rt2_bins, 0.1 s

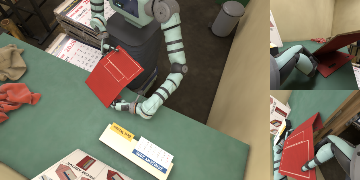R 346 108 88, 5 99 -13, 59 -13 -79, 37, tips 14 -7 104, 17 42 106, 3 44 105. L 527 248 9, -18 -81 -56, -87 40 -30, 0, tips 17 -37 68, 14 -42 105, 6 -37 62. Base. Camera 769 545 904, -36 -24 -90, -60 80 2

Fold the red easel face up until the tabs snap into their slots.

0 128 128 128 128 128 128 215 128 139 129 127 122 125 128 125 126 128 128 128 128 128 128 255 128 128 128 128 128 128 128 128 128 128 128 128
